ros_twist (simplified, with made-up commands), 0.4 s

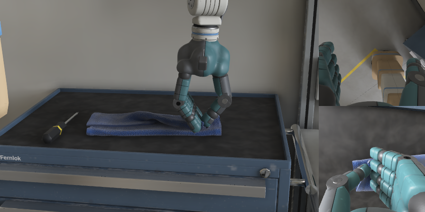R 182 -669 47, 1 7 -100, 67 74 5, 0, tips 0 -15 181, 43 7 184, 14 7 184, -14 7 184, -43 7 184. L 651 241 98, 0 0 -100, 0 -100 0, 156, tips 0 97 180, 43 -93 183, 14 -93 183, -14 -93 183, -43 -93 183. Camera -586 -41 407, 79 -53 -32, -56 -82 -3

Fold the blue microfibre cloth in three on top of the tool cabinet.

right_twist: {linear: {x: -0.008, y: -0.012, z: 0.012}, angular: {x: 0.00, y: 0.05, z: 0.00}}
right_gripper: {position: 0.000}
right_thumb: {thumb_x: 0.000, thumb_y: 0.022, thumb_z: -0.015}
right_index: {index_x: 0.000, index_y: -0.010, index_z: -0.005}
right_middle: {middle_x: 0.000, middle_y: -0.010, middle_z: -0.005}
right_ring: {ring_x: 0.000, ring_y: -0.010, ring_z: -0.005}
right_little: {little_x: 0.000, little_y: -0.011, little_z: -0.005}
left_twist: {linear: {x: 0.000, y: 0.000, z: 0.000}, angular: {x: 0.00, y: 0.00, z: 0.00}}
left_gripper: {position: 0.156}
left_thumb: {thumb_x: 0.000, thumb_y: 0.000, thumb_z: 0.000}
left_index: {index_x: 0.000, index_y: 0.000, index_z: 0.000}
left_middle: {middle_x: 0.000, middle_y: 0.000, middle_z: 0.000}
left_ring: {ring_x: 0.000, ring_y: 0.000, ring_z: 0.000}
left_little: {little_x: 0.000, little_y: 0.000, little_z: 0.000}
